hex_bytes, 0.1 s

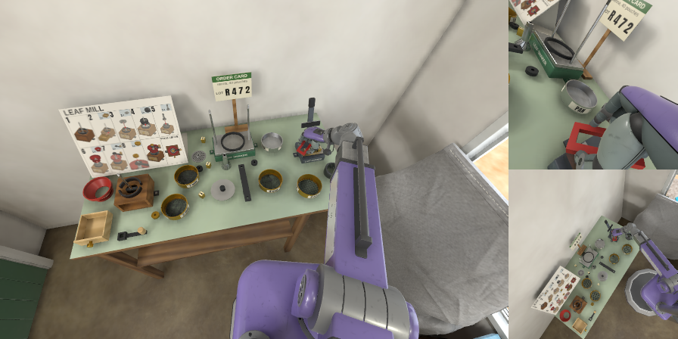R 217 758 621, -19 98 9, -69 -20 69, 18, tips 15 18 121, 15 69 123, 7 32 70, -8 28 65, -17 31 57. Base. Camera 842, 0 83 55, 100 0 0

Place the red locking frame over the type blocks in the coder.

7D27E78007EE8C0969F89800800800800800800800800800800800800800800800800800800
